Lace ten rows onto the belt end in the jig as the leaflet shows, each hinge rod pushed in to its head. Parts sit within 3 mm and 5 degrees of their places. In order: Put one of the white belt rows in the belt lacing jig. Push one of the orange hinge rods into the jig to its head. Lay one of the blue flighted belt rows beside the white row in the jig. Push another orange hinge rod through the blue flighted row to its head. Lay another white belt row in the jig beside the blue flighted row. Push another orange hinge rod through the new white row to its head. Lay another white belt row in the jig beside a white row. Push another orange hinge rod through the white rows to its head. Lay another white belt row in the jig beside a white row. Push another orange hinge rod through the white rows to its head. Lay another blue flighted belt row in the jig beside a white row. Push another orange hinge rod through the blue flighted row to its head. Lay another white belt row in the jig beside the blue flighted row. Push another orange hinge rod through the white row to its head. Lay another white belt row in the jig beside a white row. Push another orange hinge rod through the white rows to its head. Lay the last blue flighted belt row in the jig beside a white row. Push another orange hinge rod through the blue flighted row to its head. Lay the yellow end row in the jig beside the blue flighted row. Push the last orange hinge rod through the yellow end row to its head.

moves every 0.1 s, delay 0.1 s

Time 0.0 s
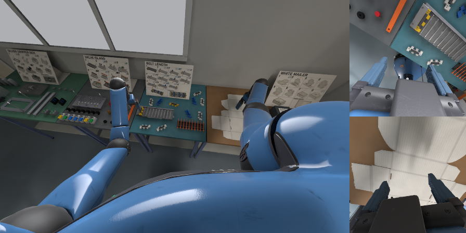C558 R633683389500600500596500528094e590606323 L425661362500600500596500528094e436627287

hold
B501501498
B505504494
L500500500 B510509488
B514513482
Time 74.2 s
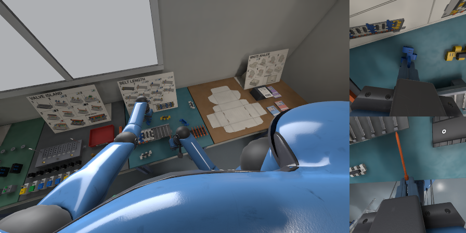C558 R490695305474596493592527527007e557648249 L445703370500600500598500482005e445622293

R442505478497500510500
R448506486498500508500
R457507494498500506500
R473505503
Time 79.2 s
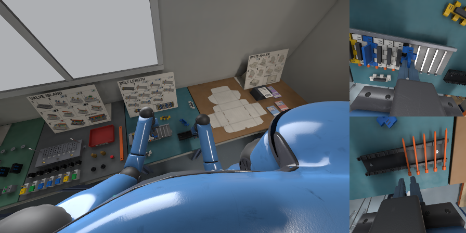C558 R537695330500600500596500528015e549649252 L461688337500600500596500528005e449644259

R501502499 L500502500
R504511496 L500507500499499500500
R507518495500499500500 L500512500
R505518496 L500512500
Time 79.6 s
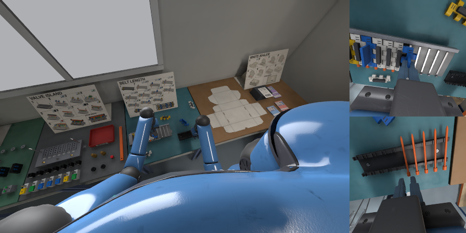C558 R538698330500600500596500528015e549649251 L461691337500600499596500529005e449644259

R502514498 L500510499
R500508499 L500506500
R500503500 L500503500
hold
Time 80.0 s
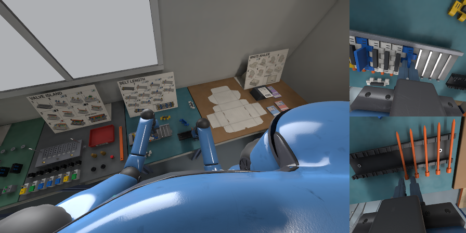C558 R539704329500600500596500529015e549648249 L461694337500600499596500529005e449644259

hold
hold
R500499500500500500486 L500500499500500500510
L500500499500500500508
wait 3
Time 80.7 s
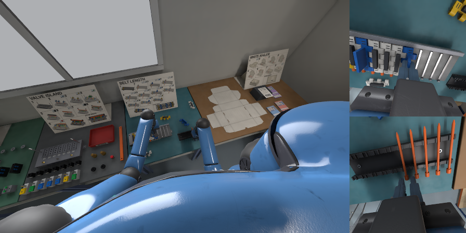C558 R539704329500600500596500529010e549648249 L461695337500600499596500529011e449644258

hold
hold
hold
R498491499 L500491500
R494483496500500501500 L500482499500501500500
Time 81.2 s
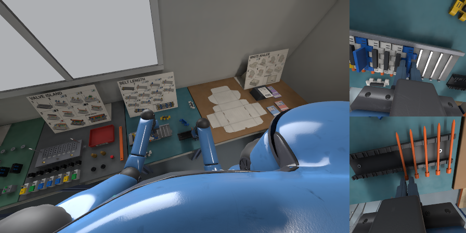C558 R539703329500600500596500529007e549648250 L461694337500600499596500529013e449644258

R480482488499500503500 L497479493500506500500
R464484480498500505500 L493480486500512500500
R452489474498500507500 L489489479500521500500
R446493470497500510500 L487498475500529500500
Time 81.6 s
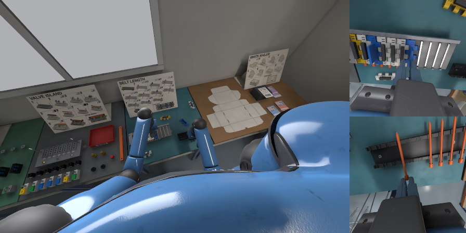C558 R527696322495600499596505529007e550648247 L459686332500600500599500515013e448645256

R443496470496500512500 L487502475500533500500
R442499471496500513500 L488503477500534500500
R442501472496500513500 L489504479499534500500
R442502473496501513500 L489505480500534500500
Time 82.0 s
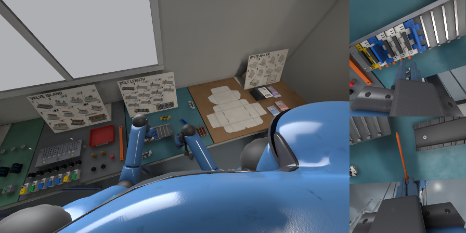C558 R502694310479598494593522528007e555648245 L453687322500600500594500465013e446647246

R441503475496501513500 L489506479500534500500
R442504479497500511500 L489506478500533500500
R449506486498500508500 L487506476500532500500
R458507494498500506500 L487506476500530501500
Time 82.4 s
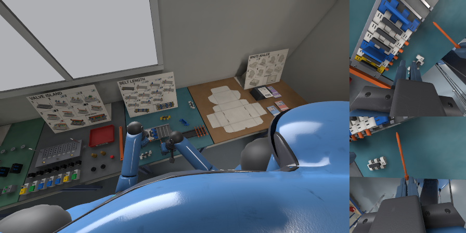C558 R477696299464593489589538526007e557648250 L448689312501600500564499424013e444649236

R474505503499500504500 L489506479500522501500
R488503509 L491504483500514500500
R496502510 L495502490500507500500
R498500509
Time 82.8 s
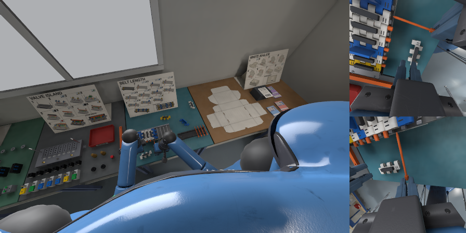C558 R468698301459591488587542526007e552649255 L444691304500600500539500408013e444649226

R499500505
hold
hold
hold
R498499507 L504503496500500500517
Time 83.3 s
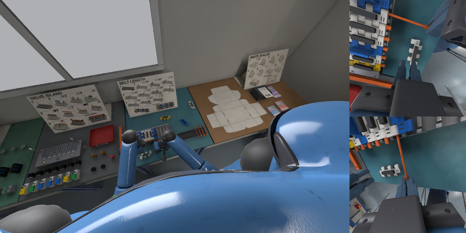C558 R467698302459591488587542526007e551649256 L444691303500600500538500408013e444649225

R496500515 L508506493
R494500522 L510507493
R493499526 L509506493
R492499527 L505504496
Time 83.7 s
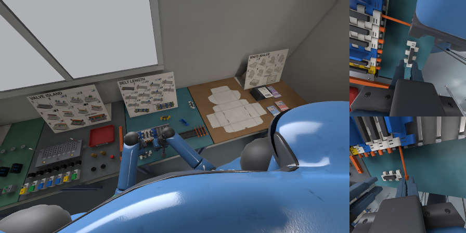C558 R465698308459591488587542526007e547649260 L447694301500600500538500408026e444649223

R493500525
R494500521
R496500515
R498499508
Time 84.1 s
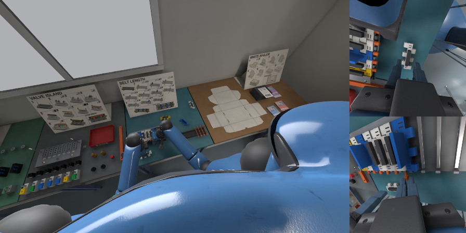C558 R462698319459591488587542526007e540648267 L448695300500600500539500408030e444649221

R499499503500500500510
R500500501500500500508
R500500500
R500500499
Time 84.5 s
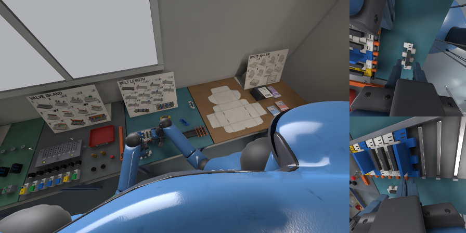C558 R461698321459590488587543526011e538648269 L448695300500600500538500408030e444649221

hold
hold
hold
hold
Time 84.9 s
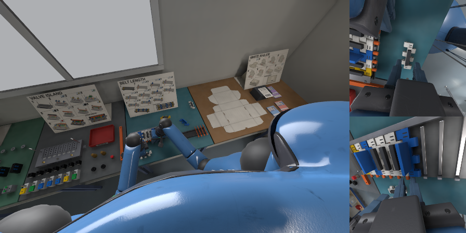C558 R461698321459590488587543526014e539648269 L448695300500600500538500408030e444649222

hold
R507494497500500499516 L501506500
R512488495 L502513500
R520483505502501499500 L502516500
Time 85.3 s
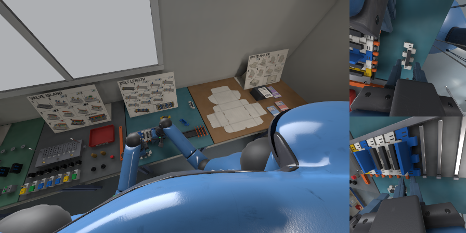C558 R463696320460591488587542526015e541648267 L448697300500600500538500408030e444649221

R528482517504501498500 L501517500
R533486530505501498500 L500515500
R537492540506501497500 L500512500500500500470
R538496546508501496500 L500507500
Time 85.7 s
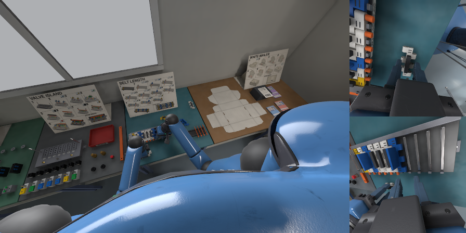C558 R476690330461592494588539527030e542648268 L448704300500600500538500408030e444649221

R537498547510502495500
R537500547510502495500
R537501548511502495500
R537501549512502494500
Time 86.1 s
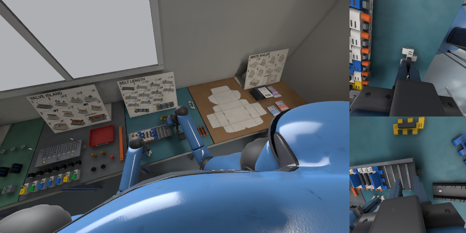C558 R492689351467594508591529530030e542648274 L448705300500600500538500408009e444649221

R536502549512503494500
R536503549512503494500
R536503550512502494500
R535502549512502495500
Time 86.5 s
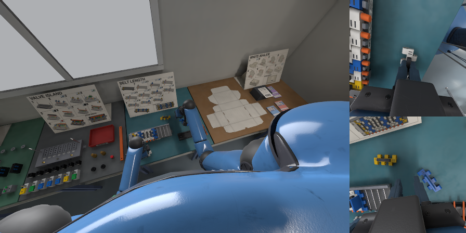C558 R506690370475594524594518530030e542646280 L448705300500600500538500408009e444649221

R535502549512502495500
R535503549510502496500
R535503548509502496500
R533503546508502497500
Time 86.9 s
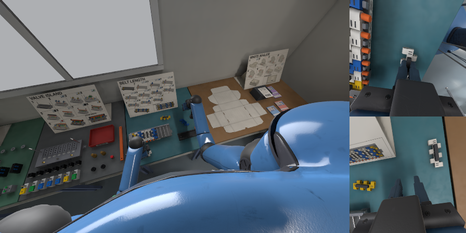C558 R523692394482590541595506529030e544642293 L448705300500600500538500408009e444649221

R530503541506501498500
R523501531504501498500
R515500520
R507500510
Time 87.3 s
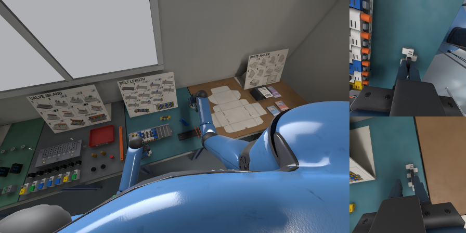C558 R535693410486587547596500528030e546638303 L448705300500600500538500408009e444649220

R501499503501500500500
hold
hold
R500506500495500498500
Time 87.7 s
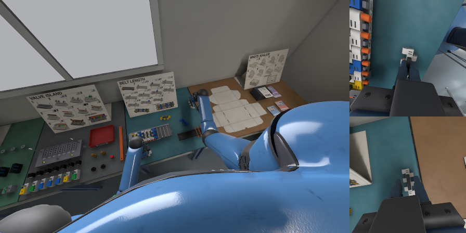C558 R536693412486587548596500528030e547637304 L448705300500600500538500408009e444649221

R500513500489500497500
R499516500484501496500
R499518498482501495500 L500500500
R499516498489501496500
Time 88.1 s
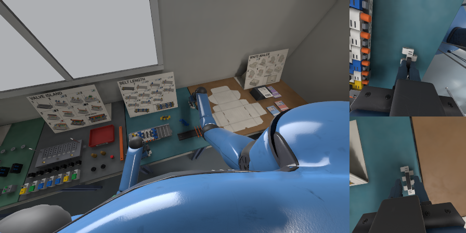C558 R536698412490593535596500527030e545632312 L448705300500600500538500408009e444649221

R500513499496501499470
R500508499499500500500
hold
hold
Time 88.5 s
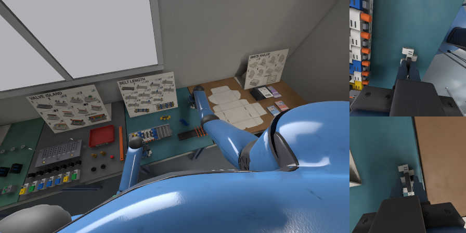C558 R536704411493597525596500527013e544626320 L448705300500600500538500408009e444649220

hold
hold
hold
hold
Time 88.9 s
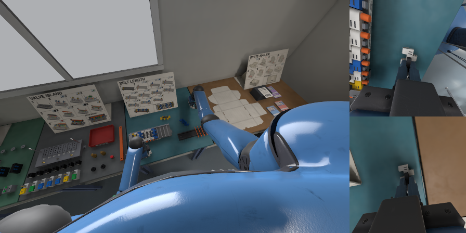C558 R536704411493597525596500527009e544626319 L448705300500600500538500408009e444649220

R498491497
R493483492
R481481481
R470482469
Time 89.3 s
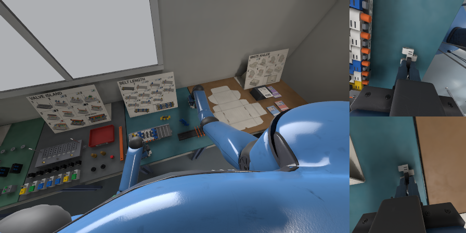C558 R533699408493597525596500527009e543631313 L448705300500600500538500408009e443649220

R462485460
R458488456
R457490455500499500500
R457492456
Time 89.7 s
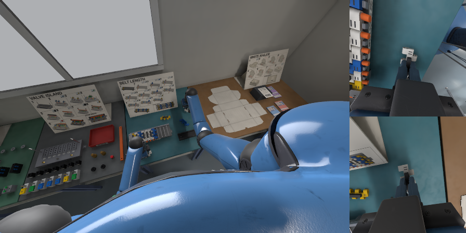C558 R517692391494597525596499527009e538641296 L449705300500600500538500408009e444649221

R457494456
R457495455
R456496455
R456496455
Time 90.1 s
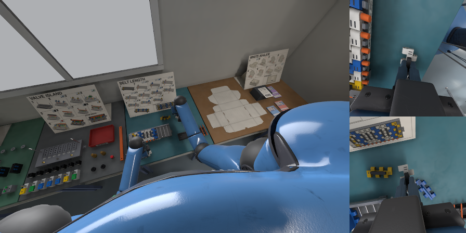C558 R500690373494596526596499527009e536644286 L448705300500600500538500408009e444649221

R456497455
R457498455499499500500
R458499457
R461500460
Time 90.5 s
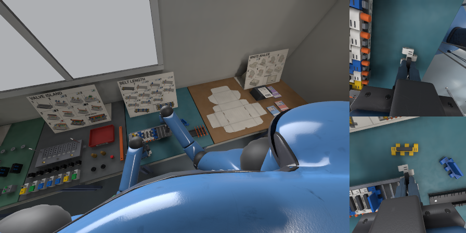C558 R481688354494597525596499528009e534646277 L448705300500600500538500408009e444649221

R470501469
R481502480
R491501490
R497500497
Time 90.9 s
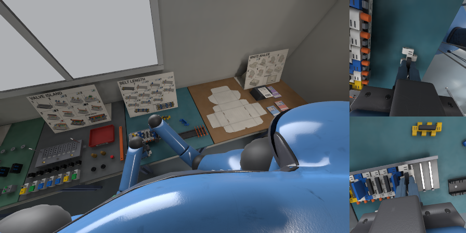C558 R468689339494597525596499528009e531646273 L449705300500600500538500408009e444649221

hold
hold
hold
hold
R499506500
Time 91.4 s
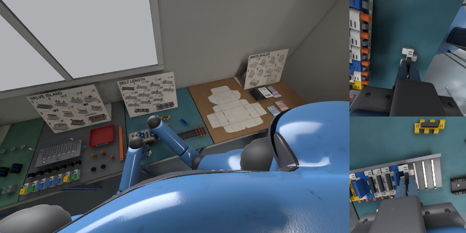C558 R467689339493597525596499528009e531646273 L448705300500600500538500408009e444649220

R498512500499500501500
R498513500
R500511500500500500500
R500507500
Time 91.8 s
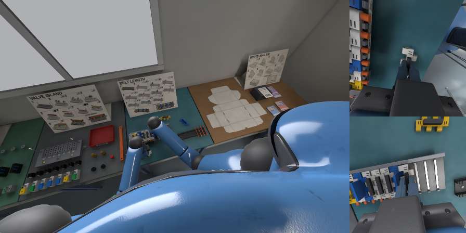C558 R467693339493597524596500528009e531646273 L448705300500600500538500408009e444649221

R500503499500500500510
R500501500500500500506
R500500500
hold
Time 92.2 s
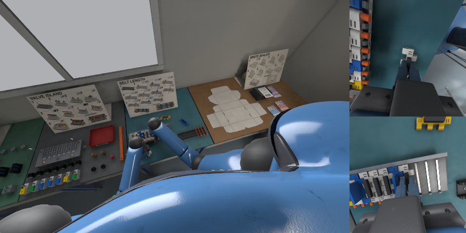C558 R467695339493597524596500528009e531646273 L448705300500600500538500408009e444649221

hold
hold
hold
hold
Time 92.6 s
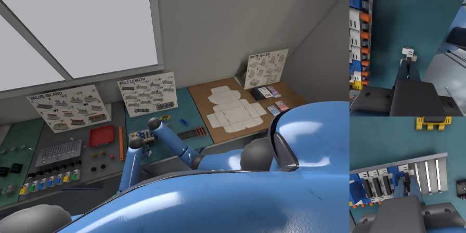C558 R467695339493597524596500528015e531646273 L448705300500600500538500408009e444649220

R501492499
R505485499
R519486498499500500500
R534491497498500499500
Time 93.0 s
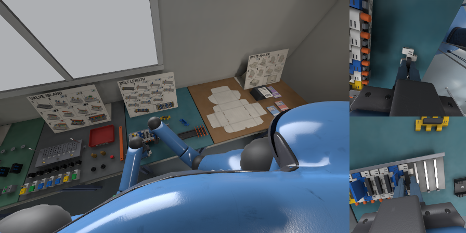C558 R467692339493597524596500528015e532646273 L448705300500600500538500408009e444649221

R547497496496500499500
R555501495495500499500
R557503494494500498500
R556504494494500497500
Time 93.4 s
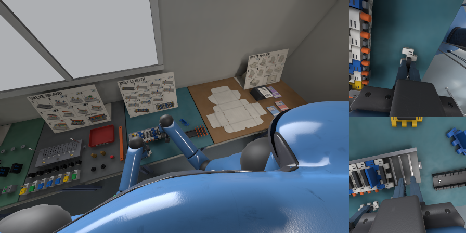C558 R490690337494598518596501528015e543649264 L448705300500600500538500408009e444649221

R556505494494500497500
R557505494493500497500
R557506494493500497500
R557506495494500497500
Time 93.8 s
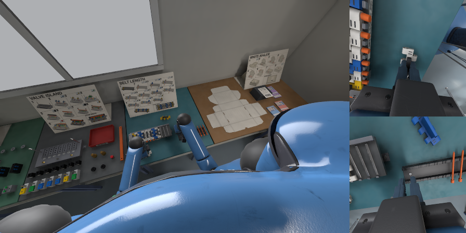C558 R512692335497600509596501528015e548649259 L448705300500600500538500408009e444649221

R554506495495500498500
R549506495496500498500
R537504497
R524502498499500499500
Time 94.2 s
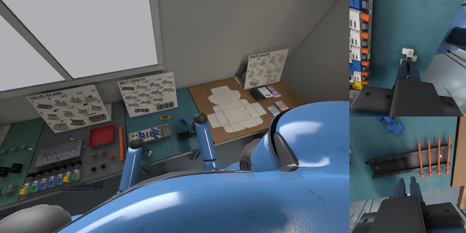C558 R536694333499600501596501528015e548649254 L448705300500600500538500408009e443649221

R512501499
hold
hold
hold
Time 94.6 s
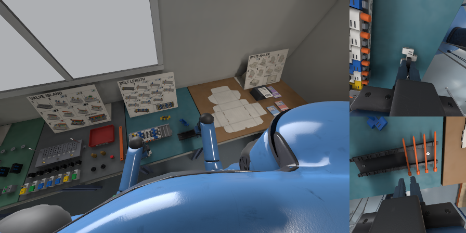C558 R542695332500600500596500528015e548649253 L448705300500600500538500408009e444649221

R504509497
R507518495
R505519496
R502516498
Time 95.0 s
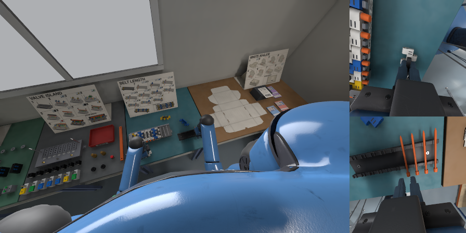C558 R544699331500600500596500529015e548649251 L448705300500600500538500408009e444649221

R501510499
hold
R500500500
R500500500500500500485
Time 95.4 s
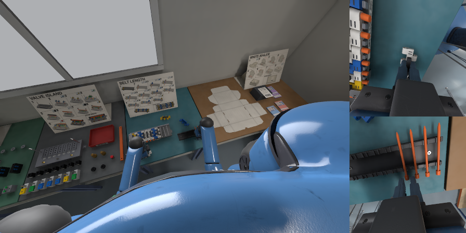C558 R544704330500600500596500528015e548649250 L448705300500600500538500408009e444649221

hold
hold
hold
hold
hold
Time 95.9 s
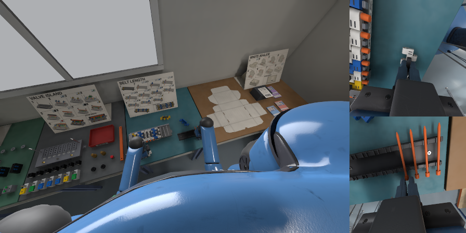C558 R544704331500600500596500528007e548649251 L448705300500600500538500408009e444649221

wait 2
R498492498
R493484496
R478485488499500502500
R463489480498500505500
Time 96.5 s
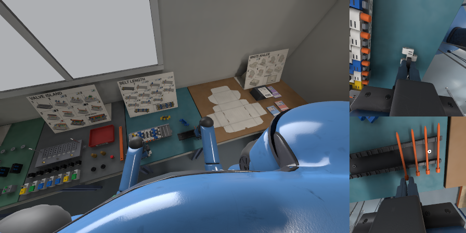C558 R542699329499600500596500528007e549648249 L448705300500600500538500408009e444649220

R453492474498500508500
R447494471497500510500
R444497471496500512500
R443498472496500514500
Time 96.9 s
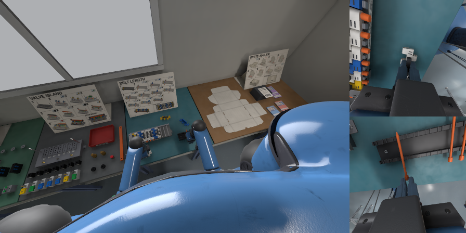C558 R524696319490599497595510528007e552648245 L448705300500600500538500408009e444649221

R443499473496500514500
R442500473496500513500
R441501475496500512500
R442502479497500511500
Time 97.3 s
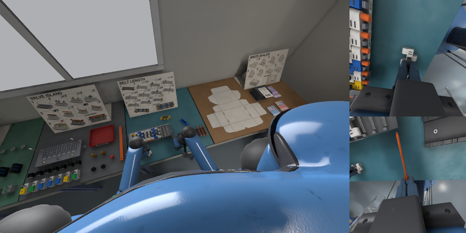C558 R498696307472596492592529527007e557647244 L448705300500600500538500408009e444649221

R449504487498500509500
R459505495498500506500
R475504503499500504500
R489503508
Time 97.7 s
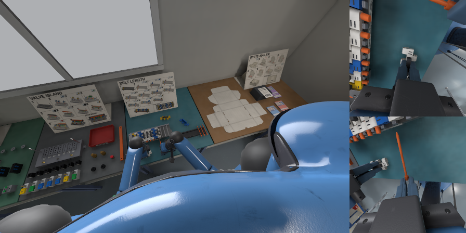C558 R475698301460591488587541526007e555648252 L448705300500600500538500408009e444649221

R496501510
R497500509
hold
hold
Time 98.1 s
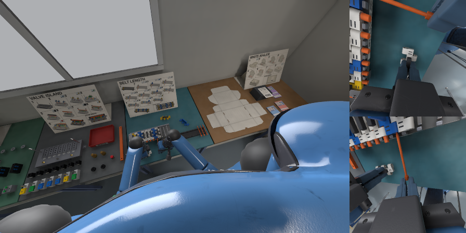C558 R473698304459591488587543526007e553649254 L448705300500600500538500408009e444649221

hold
R498500508
R496499516
R494499522
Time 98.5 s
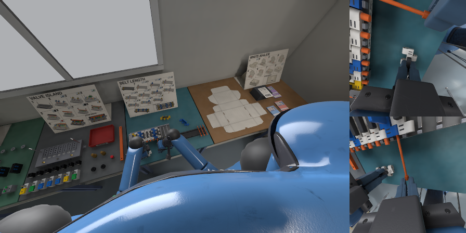C558 R472699307459591488587543526007e550649256 L448705300500600500538500408009e444649221

R493500525
R492500527
R492500526
R494499521
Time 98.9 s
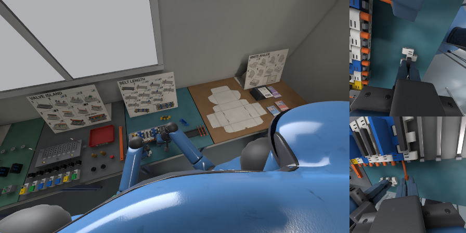C558 R470699316459591488587543526007e545649262 L448705300500600500538500408009e444649220

R496499514
R498499508
R499500504500500500510
R500500501500500500508
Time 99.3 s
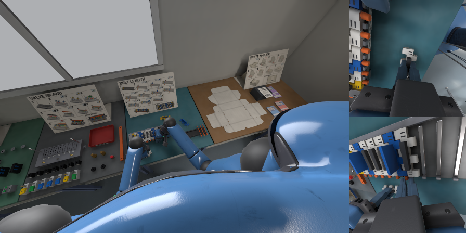C558 R468698323459591488587542526007e541648267 L448705300500600500538500408009e444649220

R500500499
hold
hold
hold
